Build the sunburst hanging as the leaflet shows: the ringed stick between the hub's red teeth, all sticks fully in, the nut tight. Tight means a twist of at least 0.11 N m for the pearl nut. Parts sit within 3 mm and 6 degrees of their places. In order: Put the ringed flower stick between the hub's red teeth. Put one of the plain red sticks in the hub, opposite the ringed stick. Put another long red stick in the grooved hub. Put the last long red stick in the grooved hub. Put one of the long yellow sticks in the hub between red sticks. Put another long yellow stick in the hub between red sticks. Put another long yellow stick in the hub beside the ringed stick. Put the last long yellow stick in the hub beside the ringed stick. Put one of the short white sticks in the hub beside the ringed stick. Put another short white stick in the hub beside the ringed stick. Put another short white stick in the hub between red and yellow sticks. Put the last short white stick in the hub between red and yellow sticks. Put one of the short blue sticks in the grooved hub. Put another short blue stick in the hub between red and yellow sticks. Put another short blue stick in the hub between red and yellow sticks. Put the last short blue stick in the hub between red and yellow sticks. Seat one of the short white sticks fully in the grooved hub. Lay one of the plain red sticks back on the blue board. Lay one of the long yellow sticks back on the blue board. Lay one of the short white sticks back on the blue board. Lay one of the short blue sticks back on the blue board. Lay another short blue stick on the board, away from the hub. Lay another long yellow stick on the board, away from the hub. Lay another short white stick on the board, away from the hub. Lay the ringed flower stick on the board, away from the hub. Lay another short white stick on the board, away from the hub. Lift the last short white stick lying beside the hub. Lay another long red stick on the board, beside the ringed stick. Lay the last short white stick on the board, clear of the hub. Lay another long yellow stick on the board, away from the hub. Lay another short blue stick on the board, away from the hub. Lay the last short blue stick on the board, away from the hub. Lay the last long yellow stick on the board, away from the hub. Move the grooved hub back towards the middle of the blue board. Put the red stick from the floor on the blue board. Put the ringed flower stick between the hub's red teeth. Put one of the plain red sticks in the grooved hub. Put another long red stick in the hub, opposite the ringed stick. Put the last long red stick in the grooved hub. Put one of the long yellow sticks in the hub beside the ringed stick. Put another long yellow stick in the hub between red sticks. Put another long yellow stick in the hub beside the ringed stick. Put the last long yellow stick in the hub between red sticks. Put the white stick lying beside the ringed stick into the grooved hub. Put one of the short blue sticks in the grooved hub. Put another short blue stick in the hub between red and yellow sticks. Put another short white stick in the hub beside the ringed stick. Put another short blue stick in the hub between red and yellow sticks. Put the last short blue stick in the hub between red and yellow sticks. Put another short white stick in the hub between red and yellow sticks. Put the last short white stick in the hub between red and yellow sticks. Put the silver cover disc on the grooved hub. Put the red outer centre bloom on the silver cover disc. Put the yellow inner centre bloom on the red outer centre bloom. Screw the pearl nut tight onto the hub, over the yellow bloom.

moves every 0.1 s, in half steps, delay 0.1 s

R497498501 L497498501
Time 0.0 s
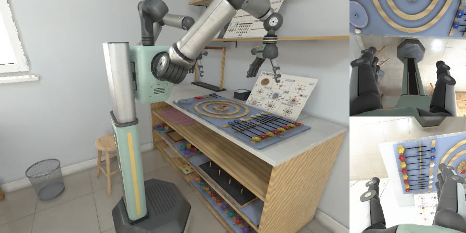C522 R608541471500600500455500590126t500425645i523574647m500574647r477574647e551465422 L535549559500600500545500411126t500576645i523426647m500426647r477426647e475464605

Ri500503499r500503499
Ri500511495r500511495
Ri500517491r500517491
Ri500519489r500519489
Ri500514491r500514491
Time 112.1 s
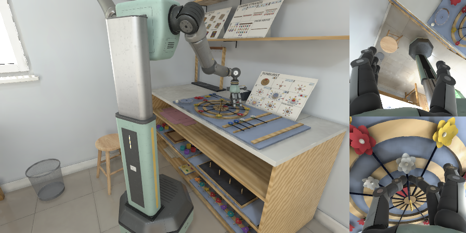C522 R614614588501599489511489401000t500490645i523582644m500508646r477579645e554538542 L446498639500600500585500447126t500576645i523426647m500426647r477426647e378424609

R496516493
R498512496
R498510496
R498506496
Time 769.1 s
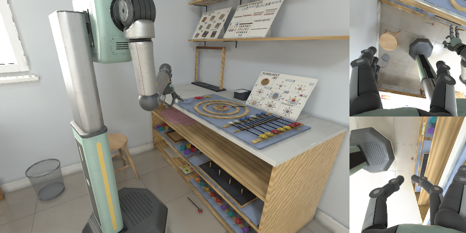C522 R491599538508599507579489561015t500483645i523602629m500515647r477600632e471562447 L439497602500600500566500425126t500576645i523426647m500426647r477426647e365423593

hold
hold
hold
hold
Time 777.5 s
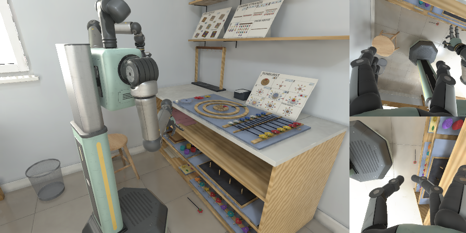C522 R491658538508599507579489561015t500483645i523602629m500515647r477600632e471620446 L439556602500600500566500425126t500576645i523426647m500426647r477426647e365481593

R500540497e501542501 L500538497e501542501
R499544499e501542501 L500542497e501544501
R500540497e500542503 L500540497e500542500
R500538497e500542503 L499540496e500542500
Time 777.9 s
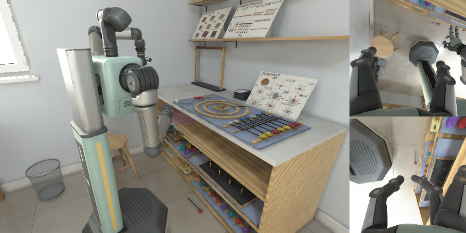C522 R491667537508599507579489561015t500483645i523602629m500515647r477600632e472629446 L439566602500600500566500425126t500576645i523426647m500426647r477426647e365490593

R499540499e500542503 L499538496e500542500
R499544499e500542503 L500542497e501542501
R501542499e500542503 L500542497e501542501
R501538499e500540503 L500538497e503540500
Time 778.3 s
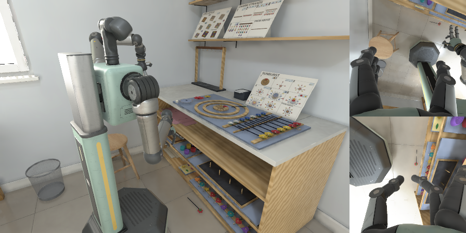C522 R491675537508599507579489561015t500483645i523602629m500515647r477600632e472638446 L439574602500600500566500425126t500576645i523426647m500426647r477426647e365500593

R500538497e501540501 L500538497e501540501
R499540499e500540500 L500538497e501540501
R499538499e500540503 L500538497e500540500
R500538497e500540503 L499538499e500540500
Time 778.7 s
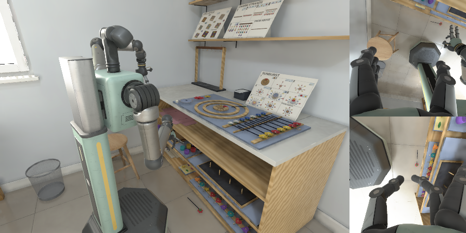C522 R491684537508599507579489561015t500483645i523602629m500515647r477600632e472647446 L439583602500600500566500425126t500576645i523426647m500426647r477426647e365509593

R501538499e501540501 L499538499e501540501
R501538499e500540503 L500536497e501540501
R499536499e500540503 L500534497e501538499
R499532499e500540503 L499530496e503536497
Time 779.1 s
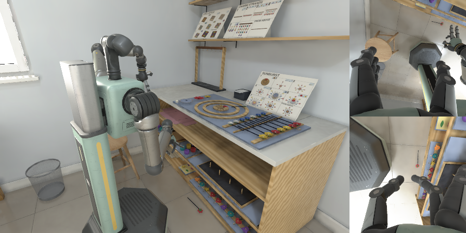C522 R491694538508599507579489561015t500483645i523602629m500515647r477600632e472656446 L439592602500600500566500425126t500576645i523426647m500426647r477426647e365517593

R500526497e498538504 L499526496e502532496
R500518497e498526504 L500518497e501524499
R499512499e500514503 L500512497e503514500
R500506500 L500506497
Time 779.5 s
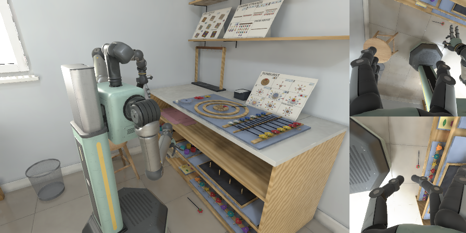C522 R491698537508599507579489561015t500483645i523602629m500515647r477600632e471662447 L439596602500600500566500425126t500576645i523426647m500426647r477426647e365523592

hold
hold
hold
hold
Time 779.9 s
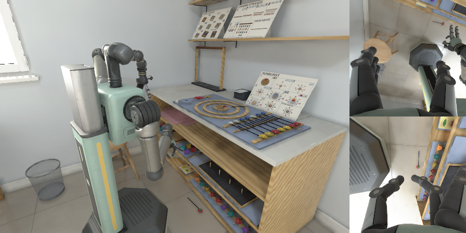C522 R491698538508599507579489561015t500483645i523602629m500515647r477600632e471662447 L439597602500600500566500425126t500576645i523426647m500426647r477426647e365523592

hold
hold
hold
hold
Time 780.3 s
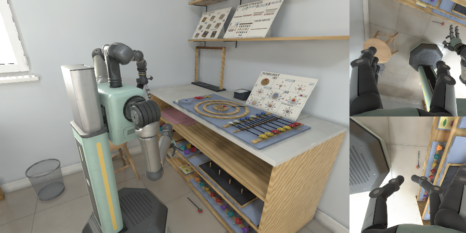C522 R491699537508599507579489561015t500483645i523602629m500515647r477600632e471662447 L439597602500600500566500425126t500576645i523426647m500426647r477426647e365523592

hold
L500500497
R500506497e501506501 L500504497e501508501
R500512497e501514501 L500512497e501514501
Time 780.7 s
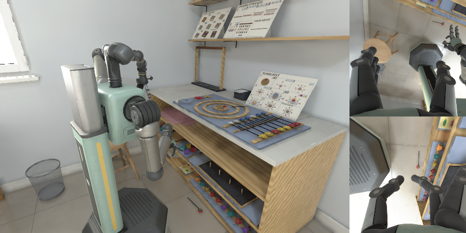C522 R491699537508599507579489561015t500483645i523602629m500515647r477600632e471663447 L439597602500600500566500425126t500576645i523426647m500426647r477426647e365523593

R500520500e500522503 L500518497e500522500
R500526500e500528503 L500524497e501528499
R499534499e499536501 L500532497e500536500
R500540497e500540500 L500540497e501540501
